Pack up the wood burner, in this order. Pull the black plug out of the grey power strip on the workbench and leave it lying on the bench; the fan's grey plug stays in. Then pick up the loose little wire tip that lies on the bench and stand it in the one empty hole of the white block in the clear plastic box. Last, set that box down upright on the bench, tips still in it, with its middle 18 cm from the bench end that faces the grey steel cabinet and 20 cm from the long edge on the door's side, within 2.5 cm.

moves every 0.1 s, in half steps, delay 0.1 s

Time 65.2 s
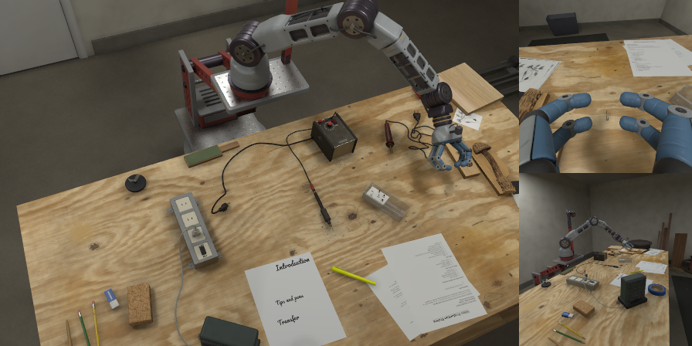C554 R673818487525553419404500471032t518477631i518524631m482525630r482475630e587733569

R506566470488506497500t500502500i500495500m500495500r500505500
R505556476488504495500i500496500m500495500r500505500
R503548482490504497500t500502500
R503540486492502498500t500499500m500499500r500501500
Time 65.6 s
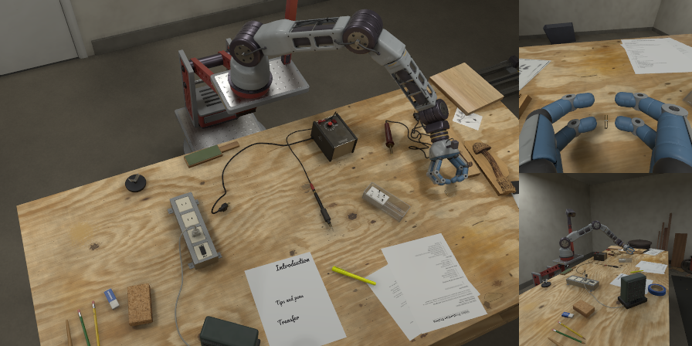C554 R674830481523546414403500475024t518479631i518519631m482519630r482481630e592745566

R502524494t500505497i500491496m500492496r500508496
Rt500501500i500499500m500500501r500500501
Rt500503499i500497499m500497499r500503499
Rt500500501i500504502m500503502r500497502
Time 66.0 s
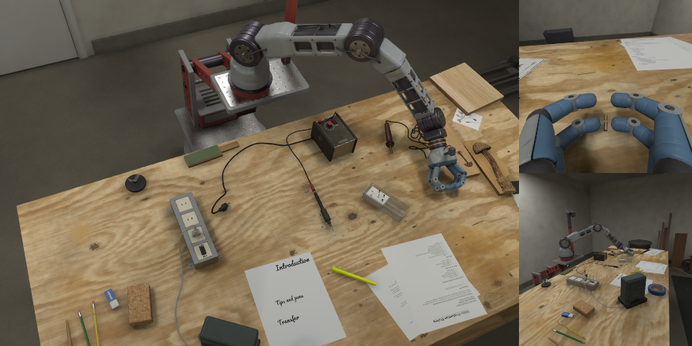C554 R674834480522544413403500475017t518482630i518515629m482515629r482485629e593748565

R500502500t500501501i500501501m500500501r500499501
R498508500t500501500i500499500m500499500r500501500
R498514502500502500500t500504498i500493497m500493497r500507497
R498514502t500501500i500500501m500500501r500500501
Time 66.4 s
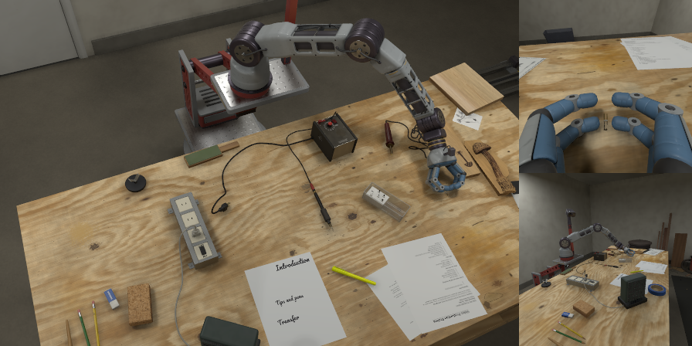C554 R674836480522544413403500476014t518484630i518514629m482514629r482486629e593748565

R502512502i500502501m500502501r500498501
R500506500
Rm500504502r500497502
Rr500496502
Rm500504502
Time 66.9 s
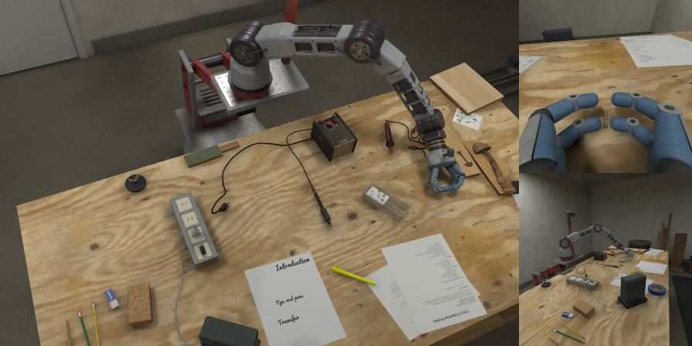C554 R674837480522544413403500476016t518484630i518516630m482515630r482485630e594749565

Rm500504502r500496502
Rm500504502r500496502
R500504500t500502500i500499500m500501502r500499502
Rt500505500i500495500m500497501r500504501
Rt500505500m500496501
Rt500504500i500495500m500495500r500505500
Rt500503500i500495500m500495500r500505500
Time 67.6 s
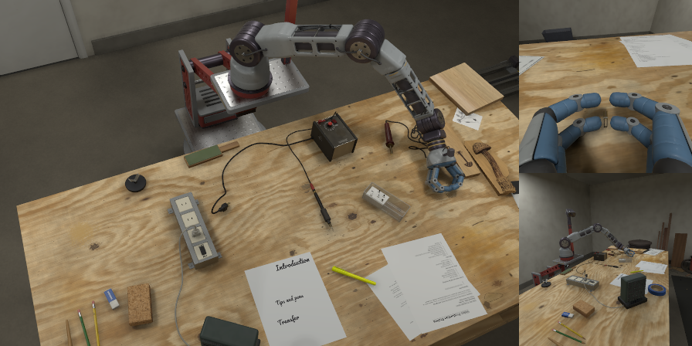C554 R674836480522544413403500476007t518489630i518512630m482513631r482488631e594749565

Rt500503500i500495500m500495500r500505500
Rt500503500i500495500m500495500r500505500
Rt500504500i500496500m500495500r500505500
Rt500504500m500499500r500501500
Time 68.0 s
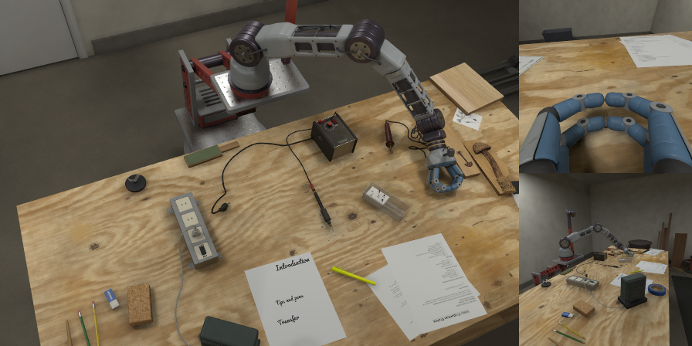C554 R674836480522544413403500476000t518492631i518506631m482508631r482492631e594749565

R500502498t500500499i500498498m500497498r500503498
R500498498t500500498i500497497m500496497r500504497
R500492500
R500486500
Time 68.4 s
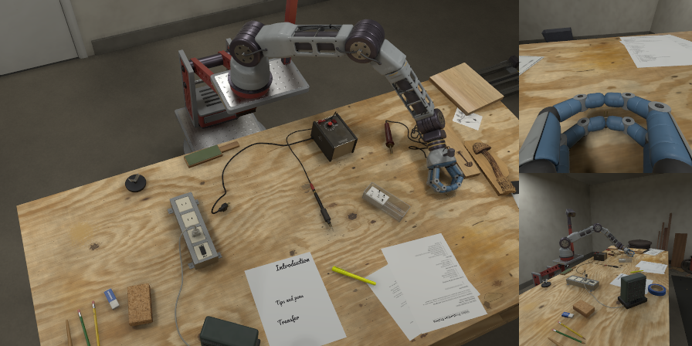C554 R674836480522544413403500476000t518492630i518506630m482508631r482492631e594749565

R500478500i500498499
R500474500
R500470500
R500472500
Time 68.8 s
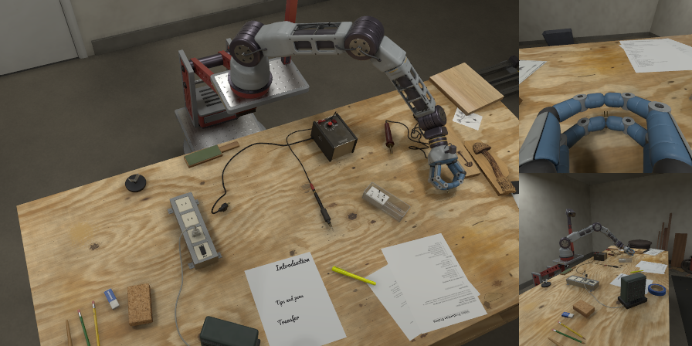C554 R674831480522544413403500476000t518492630i518506630m482508631r482492631e592745566

R500482500
R500494500
hold
hold
hold
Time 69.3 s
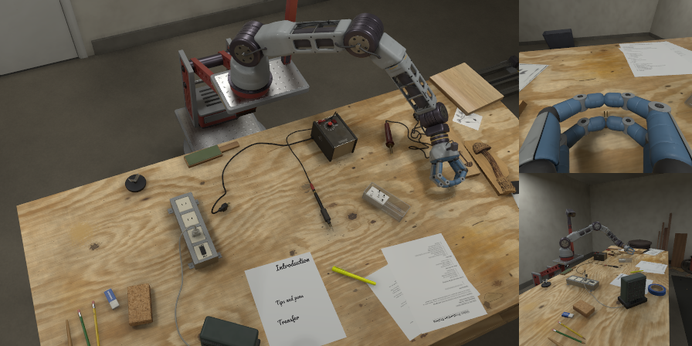C554 R674828480522544413403500476000t518492630i518506630m482508631r482492631e592744566

R500480500
R496460500500496504500
R480444501501482512500
R462446500505468520500
R450454497505458524500
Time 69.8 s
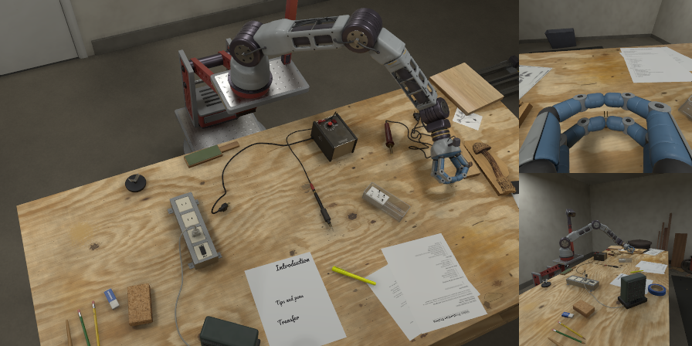C554 R672820480526545415405495468000t518492630i518506630m482508631r482492631e585732566

R446474499507452526500
R442488499506450528500
R442488499506452528500
R442490499507452526500
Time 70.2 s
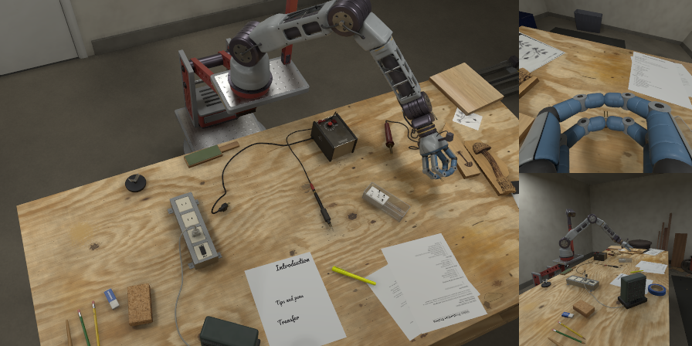C554 R661815481543555428424480439000t518492630i518506630m482508631r482492631e571718563

R442490501507450526500
R440492499506450528500
R440490499504452528500
R440488499504452528500
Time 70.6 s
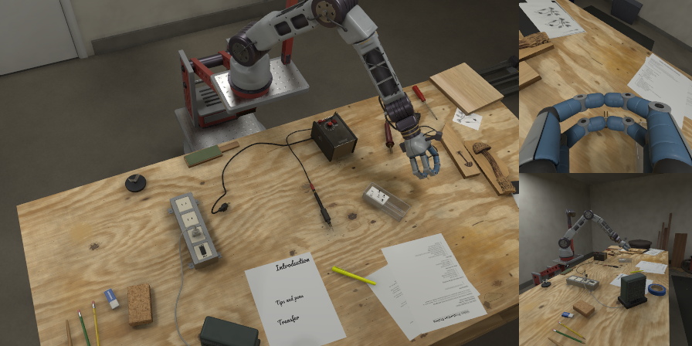C554 R649814481552567448454470416000t518492630i518506630m482508631r482492631e559710559

R442490499502452530500
R444492499502454532500
R444492499502456532500
R446490499500456534500
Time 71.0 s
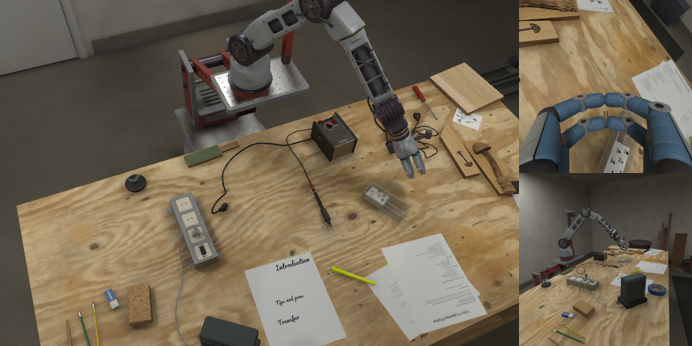C554 R637812482551579466492465407000t518492630i518506630m482508631r482492631e551706557

R448490499500456536500
R452490499498458538500
R452492499498460538500
R454492502498462540500
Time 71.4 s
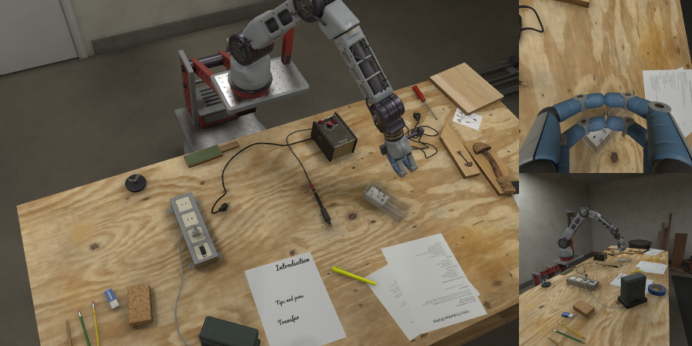C554 R626810482537591479529467410000t518492630i518506630m482508631r482492631e548705556

R454492502500462542500
R458494502500464544500
R458496502498466544500
R464498502498468544500
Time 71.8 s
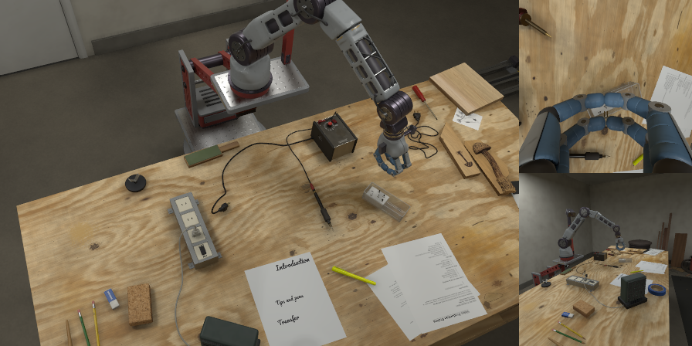C554 R616809482513598485560480422000t518492630i518506630m482508631r482492631e550707555

R470500502498472542500
R480504501500480534500
R490506499501486524500
R498508500
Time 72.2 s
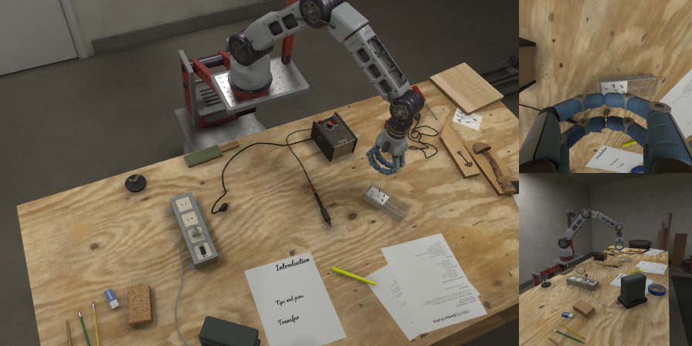C554 R609809483490598484575498434000t518492630i518506630m482508631r482492631e555711554

hold
hold
hold
R500518500
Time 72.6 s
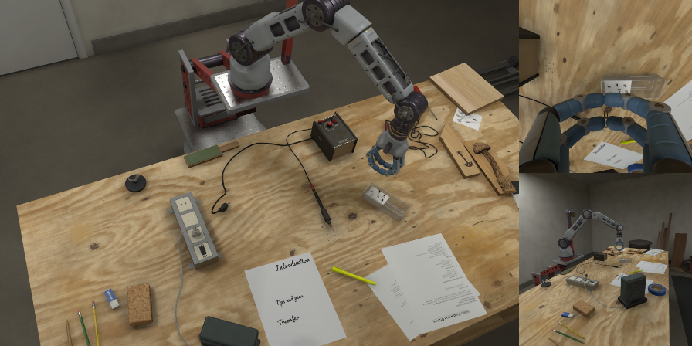C554 R609810483487598484577500436000t518492630i518506630m482508631r482492631e556711554

R500536502
R500560502
R500568502
R502564500
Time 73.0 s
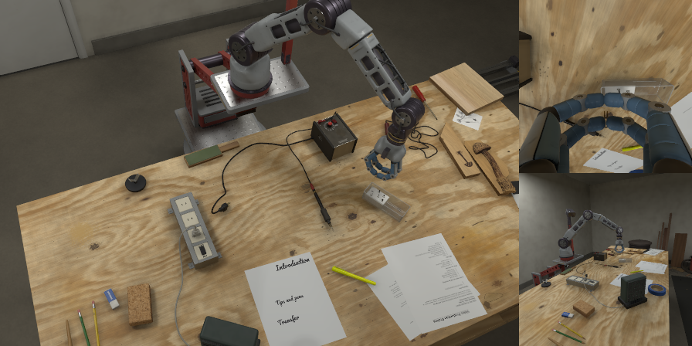C554 R609820483487598484577500436000t518492630i518506630m482508631r482492631e558714552

R500550500
R500538500
R500530500
R500516500
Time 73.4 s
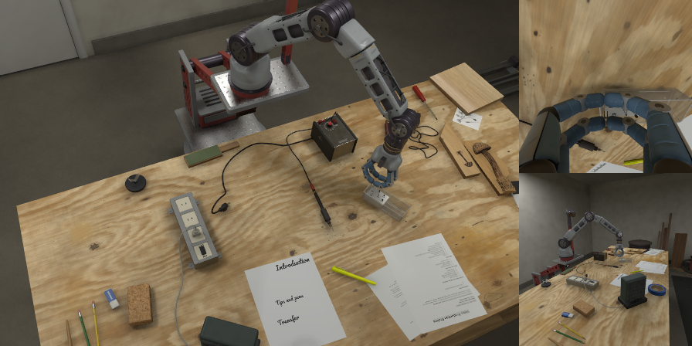C554 R609829483487598484577500436000t518492630i518506630m482508631r482492631e561718549

R500506500
hold
hold
R502502498
R504504494
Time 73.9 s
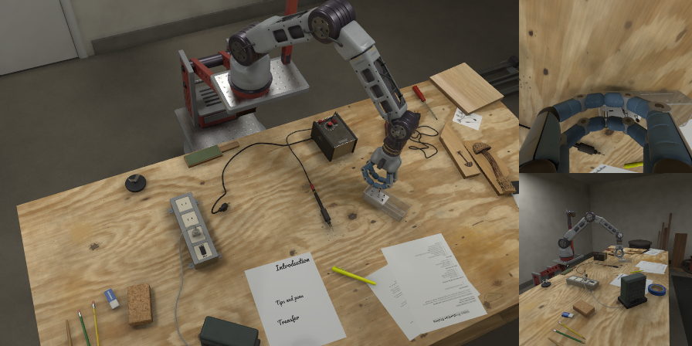C554 R610830483487598484577500436000t518492630i518506630m482508631r482492631e561718549

R505504490
R505504490
R502504492
R500506494
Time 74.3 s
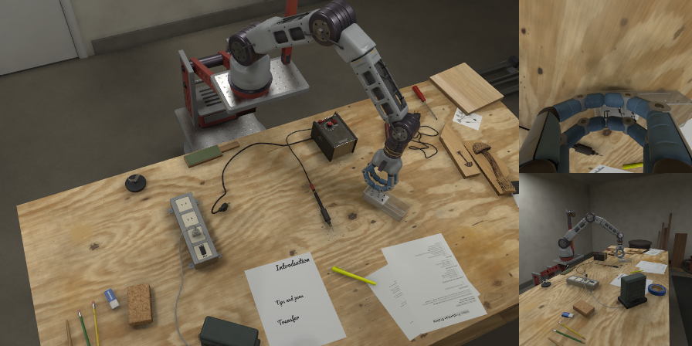C554 R610831481487598484577500436000t518492630i518506630m482508631r482492631e562720548

R498504494
R498504496
R496504496
R496506496
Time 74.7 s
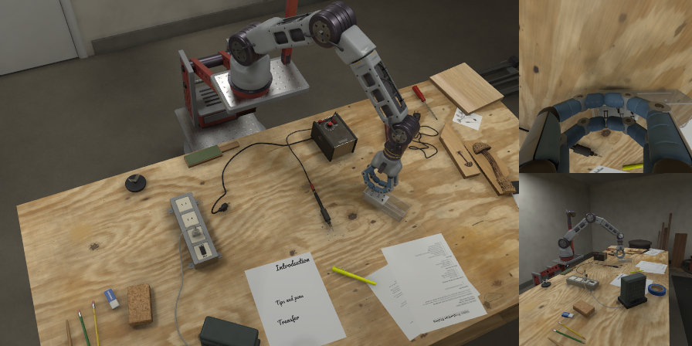C554 R610832480487598484577500436000t518492630i518506630m482508631r482492631e562721547

hold
R498504498498500502500
R500504500494500506500
R502506502487498509500
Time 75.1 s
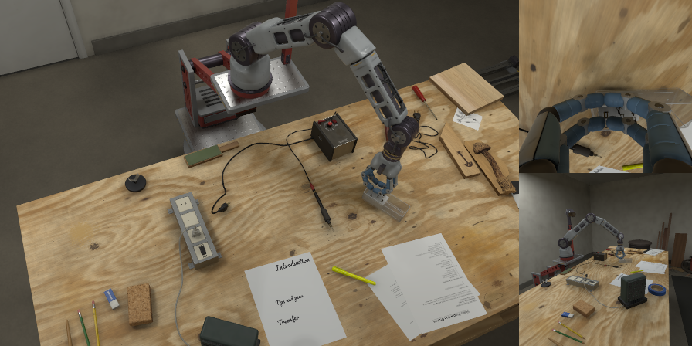C554 R609833479485597483577500436000t518492630i518506630m482508631r482492631e562721547

R504506504485500513500
R502506504485500513500
hold
R500500502m500496498
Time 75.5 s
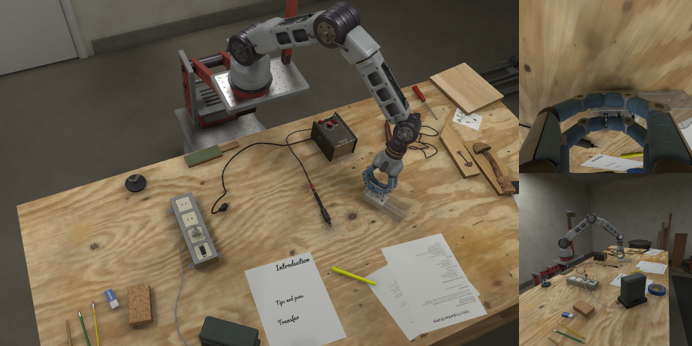C554 R610834480478594474577500436000t518492630i518506630m482508631r482492631e565722549

hold
hold
hold
Rt500500499i500499499m500497498r500503498
Rt500497500i500503500m500501499r500499499
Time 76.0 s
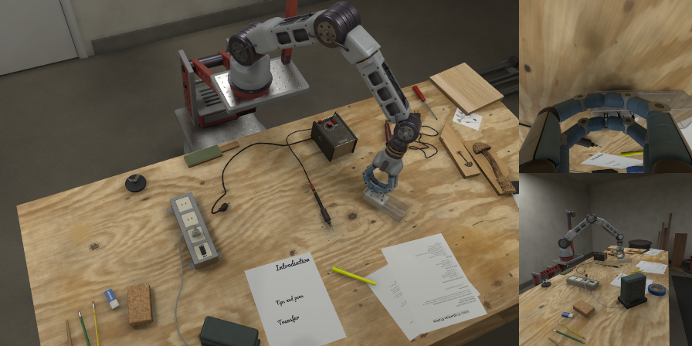C554 R610834480478594474577500436000t518492630i518506630m482508631r482492631e565722549

Rt500495501i500507501m500505500r500495500
Rt500494501i500508501m500506500r500494500
hold
Rt500498500r500496500
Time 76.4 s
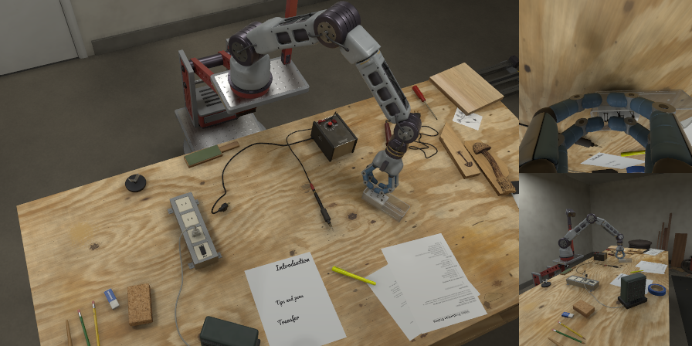C554 R610834480478594474577500436010t518486631i518512631m482513630r482488630e565722549

Rr500497501
Ri500501500r500497501
R500494500
R500482500
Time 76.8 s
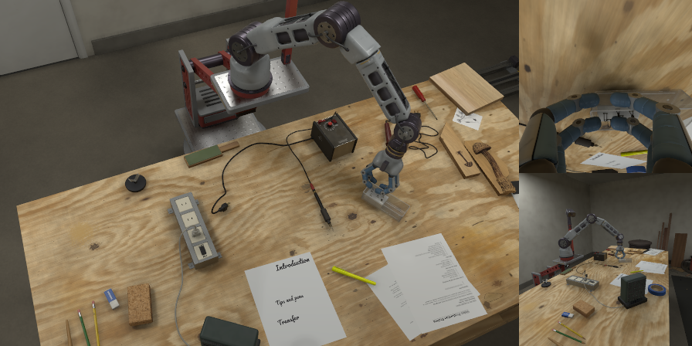C554 R610833480478594474577500436013t518485630i518514631m482514631r482486630e565722550

R500464500
R502448500r500501500
R502442500
R500446500
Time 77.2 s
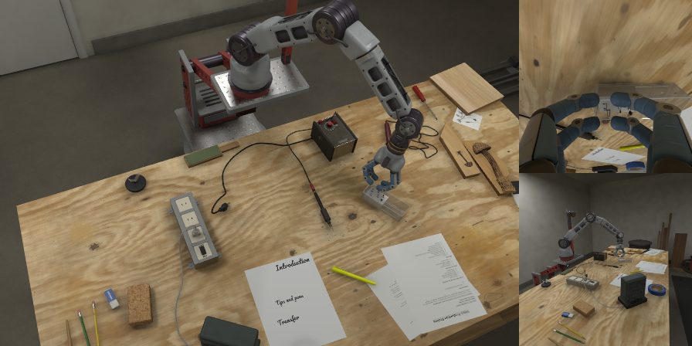C554 R610825480478594474577500436013t518485630i518515631m482514631r482485631e563718552

R500464500
R500482500
hold
hold
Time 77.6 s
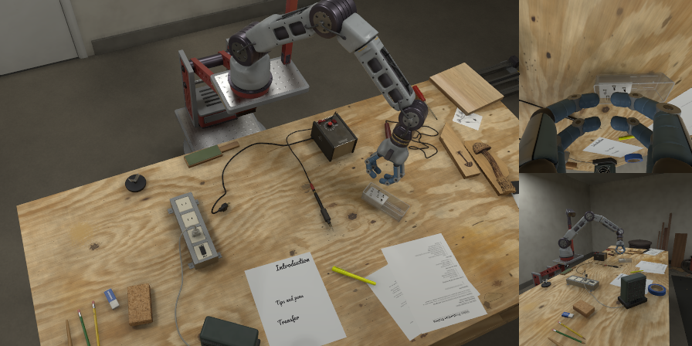C554 R610819480478594474577500436013t518485630i518515631m482514631r482485631e562716553

hold
Rt500496504i500504504m500504504r500497504
Rt500482513i500518513m500518513r500482513
Rt500463517i500540517m500540517r500460517
Rt500453511i500546511m500546511r500454511
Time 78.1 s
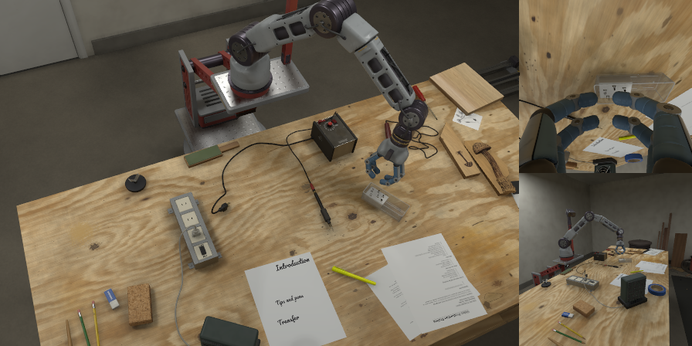C554 R610819480478594474577500436037t518473641i518526641m482526640r482474641e562716553

Rt500463503i500539502m500539502r500461502
Rt500478498i500523498m500523498r500477498
hold
hold
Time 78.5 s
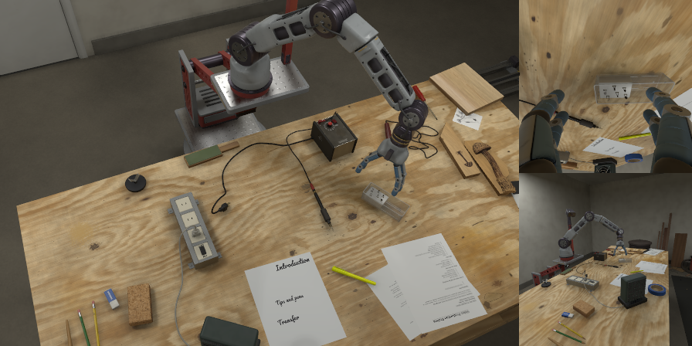C554 R610819480478594474577500436126t518428647i518572647m482572647r482428647e562716553

hold
R500496500494506494500t500502500i500499500m500499500r500501500
R498492500491514485500t500509500i500496500m500495500r500504500
R494486500485522473500t500512500i500492500m500492500r500508500
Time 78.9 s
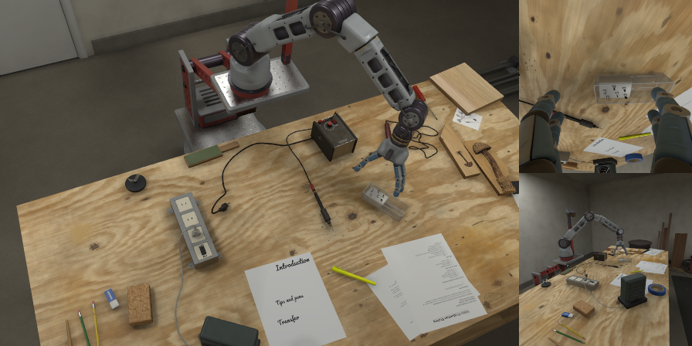C554 R610819480480594472575496434126t518428647i518573647m482573647r482427647e560714554

R494484498484530465500t500510500i500491500m500491500r500509500
R492480498484534459500t500507500i500490500m500490500r500510500
R494482496486534457500t500505500i500490500m500490500r500510500
R492482498486536457500t500504500i500490500m500489500r500510500
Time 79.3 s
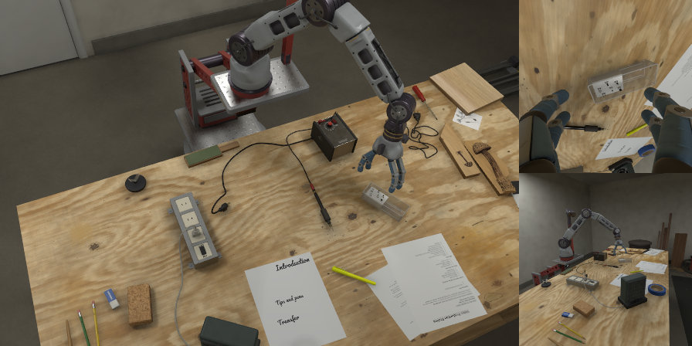C554 R609815479497593465556472422104t518441647i518561647m482561647r482439647e552706558

R494486498490536457500t500504500i500489500m500489500r500511500
R492490498492534456500t500506500i500490500m500490500r500510500
R494492496496534454500t500507500i500496500m500495500r500504500
R494494496498534454500t500507500i500496500m500497500r500504500
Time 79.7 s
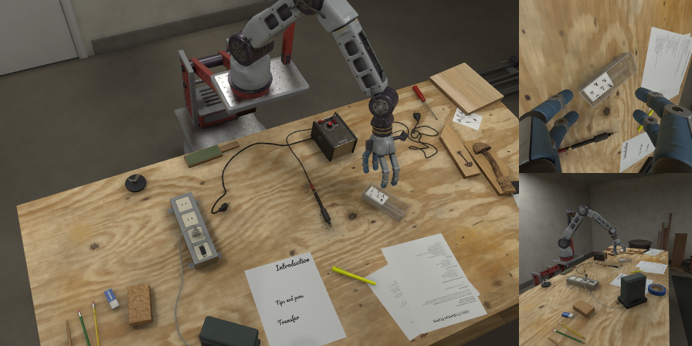C554 R609812478516589456523454414085t518448647i518549647m482548647r482451647e545700561

R492498496502534454500t500499500i500495500m500495500r500505500
R492504496505534452500i500499500m500499500r500500499
R492512494507534452500t500500499i500499500r500500499
R494518494508532456500t500502500m500501500r500500499
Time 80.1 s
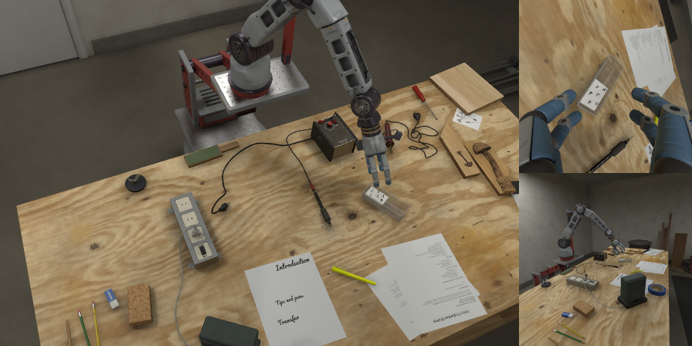C554 R608812477534581452485454412081t518449647i518546647m482545647r482454647e540699561

R496518496510528458500t500505500i500494500m500494500r500507500
R496520494514528457500t500503500i500500499m500501500r500500501
R496520494516528455500i500502500
R498520492518528455500i500503500m500503500r500497500
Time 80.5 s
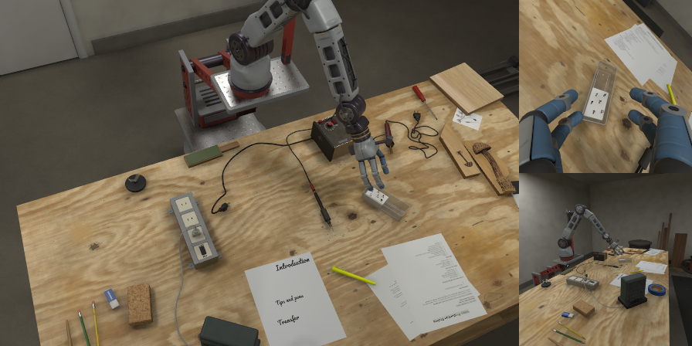C554 R607816476548572450455471415074t518454647i518544647m482544647r482456647e539700557

R500518494516526455500
R500516494514520465500
R500510496511512475500
R500504496507506486500
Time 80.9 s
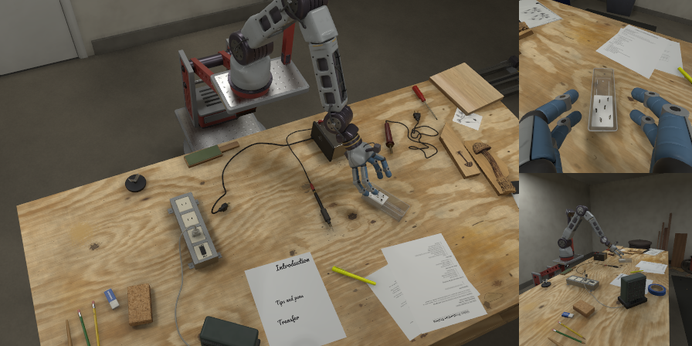C554 R608819475558563449437496422076t518454647i518546647m482546647r482454647e539703553

R500504498
hold
R502500500500500500500
Rt500501500i500499500m500499500r500501500
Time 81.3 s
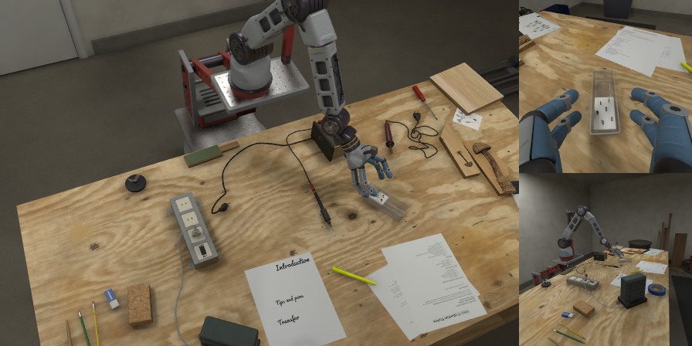C554 R608819474560562449436500424076t518454647i518546647m482546647r482454647e540703552

R508514494t500503500i500497500m500497500r500504500
R517534489500496500500t500506500i500491500m500491500r500509500
R523552483t500502500i500498500m500498500r500502500
R523558483500496500500t500503500i500498500m500498500r500502500
R521554487t500504500i500495500m500495500r500505500
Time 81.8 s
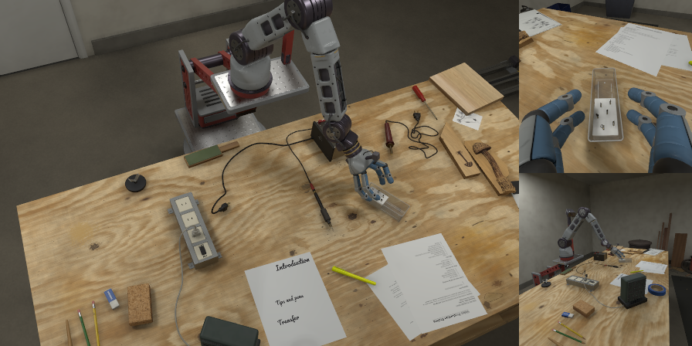C554 R611827472561562451437500422067t518458647i518541647m482541647r482459647e544710545

R515544491t500501500i500499500m500499500r500501500
R506526494t500501500
R502512496t500499500
hold
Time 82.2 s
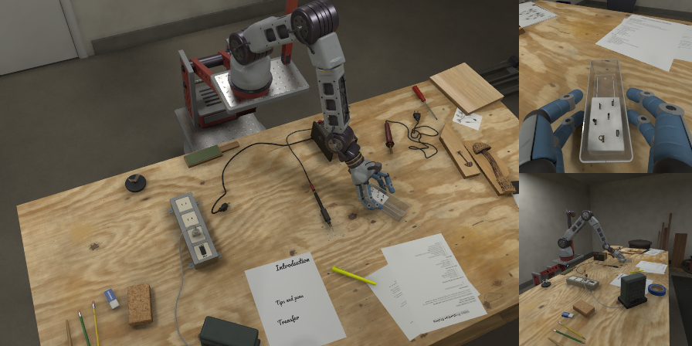C554 R614835470562562451438500422063t518460647i518539647m482539647r482461647e548715542

R500500500t500501500i500499500m500499500r500501500
Rt500505500i500495500m500495500r500505500
Rt500508500i500492500m500492500r500508500
Rt500510500i500490500m500489500r500510500
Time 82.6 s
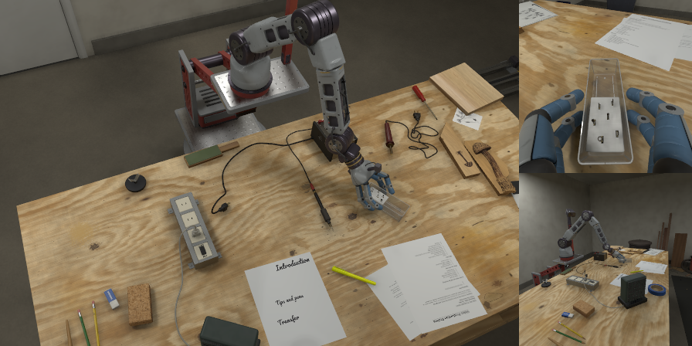C554 R614835470562562451438500422055t518465647i518535647m482536647r482465647e548715542

Rt500511500i500489500m500489500r500511500
Rt500502499i500497499m500498499r500502499
Rt500504499i500491498m500492498r500506499
Rt500507498i500488497m500489497r500509498
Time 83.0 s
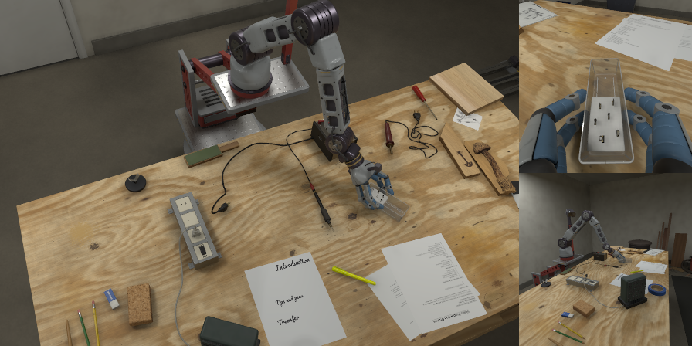C554 R614835470562562451438500422050t518467647i518533647m482532647r482468647e548715542

Rm500490498r500510498
Ri500490498
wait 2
R500488500
R500474500
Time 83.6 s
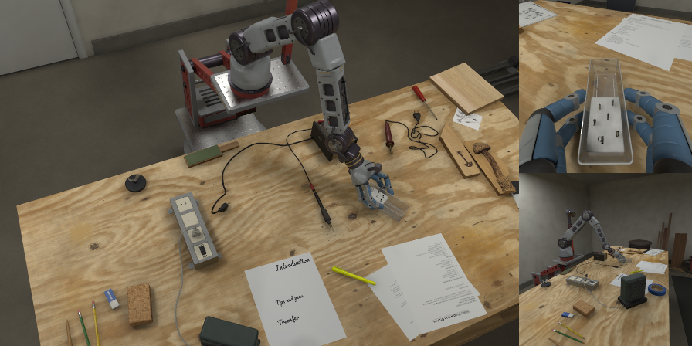C554 R614834470562562451438500422050t518467647i518532647m482532646r482468647e547715542

R500454500
R500446500
R500446500
R500458500
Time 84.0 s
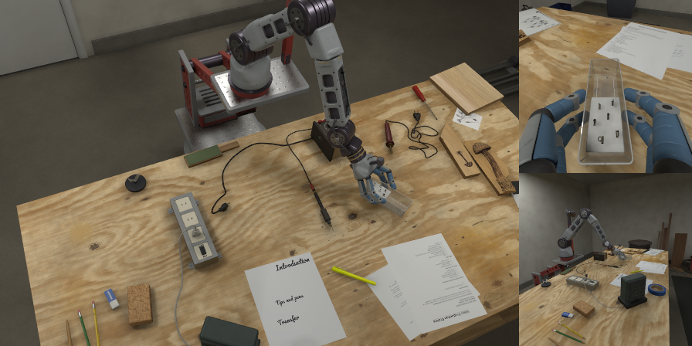C554 R614824470562562451438500422050t518467647i518532647m482532646r482468647e544709547

R500476500
hold
hold
hold
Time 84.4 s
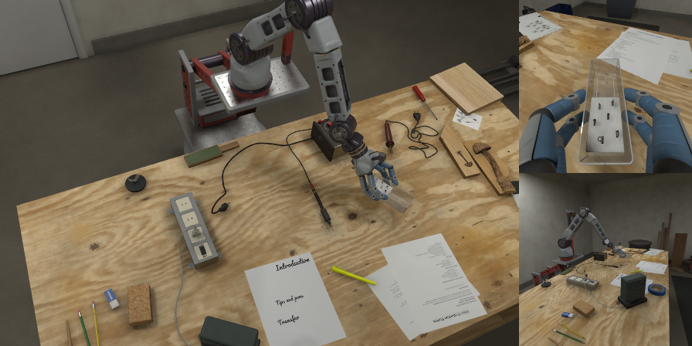C554 R614821470562562451438500422050t518467647i518532647m482532646r482468647e543707549

R480494497
R454488494
R420478490500504500500
R399474485500506500500
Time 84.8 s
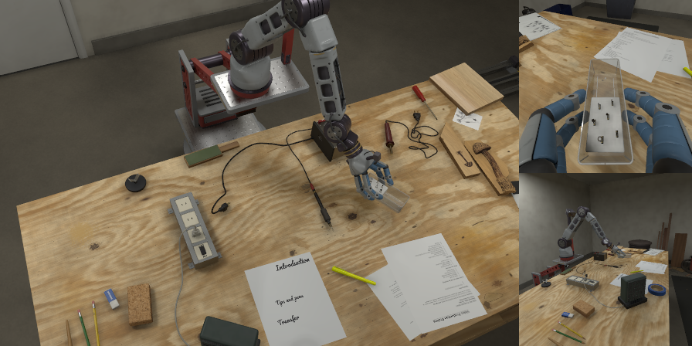C554 R605819469561562451437500422050t518467647i518532647m482532646r482468647e537704549

R381470484500508500500
R375470481500508500500
R371468481500510500500
R371470481500512500500
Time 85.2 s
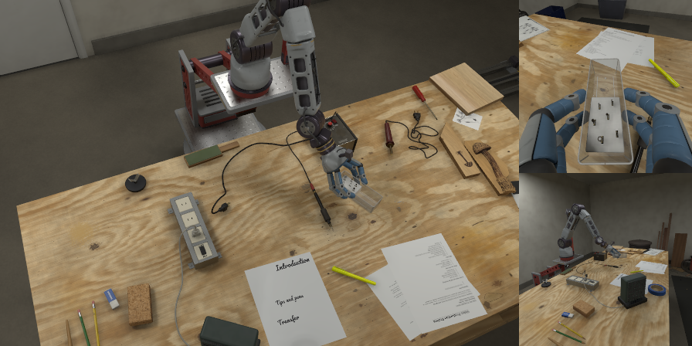C554 R580812465558562447433500426050t518467647i518532647m482532646r482468647e523698552

R371472481500514500500
R371474481500516500500
R369478481500518500500
R369478481500518502500
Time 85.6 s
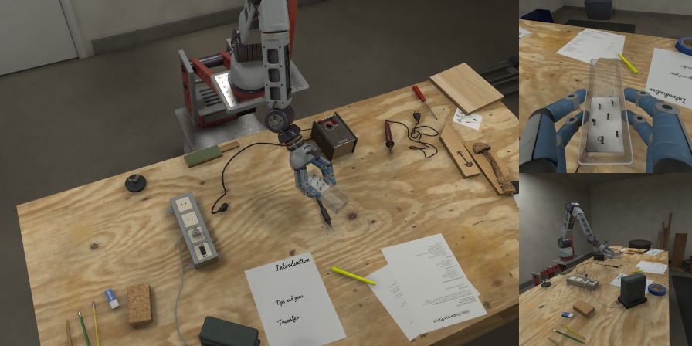C554 R552807461552561441425501434049t518467647i518532647m482532646r482468647e511694556

R369480481500520502500
R371482481500522500500
R371484481500526500500
R369486481500526500500
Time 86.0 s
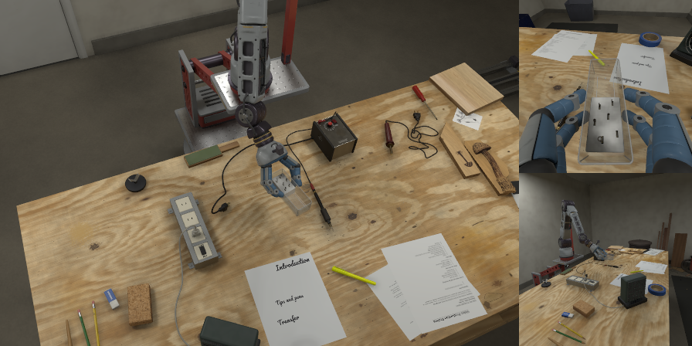C554 R525803457543562434416501446049t518467647i518532647m482532646r482468647e501692560

R369486481500526502500
R369490479500526502500
R369490479500528500500
R367492481500528500500
